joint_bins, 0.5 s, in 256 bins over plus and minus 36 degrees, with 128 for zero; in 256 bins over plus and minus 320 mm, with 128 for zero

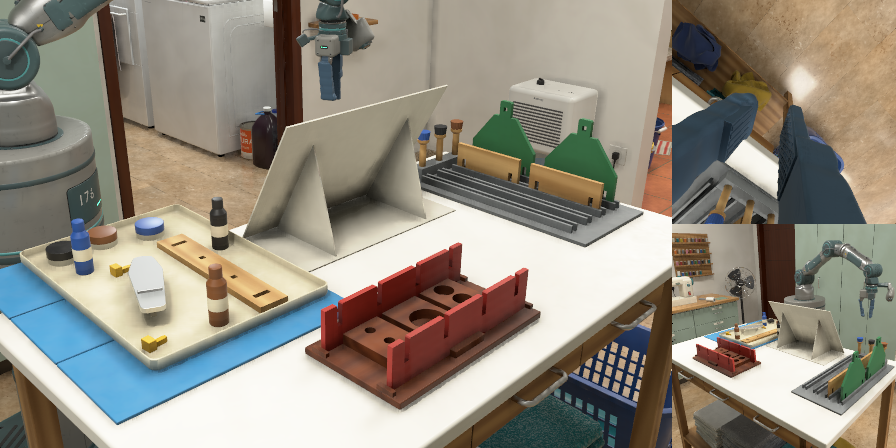R joints -31 54 60 0 66 42, 642 370 1031, 0 0 -100, 19 98 0, 23. Torso joints 264. Base. Camera 915 -1443 1513, -13 90 -41, 99 14 -1

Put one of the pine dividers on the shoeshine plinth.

128 128 128 128 128 128 66 128 164 173 94
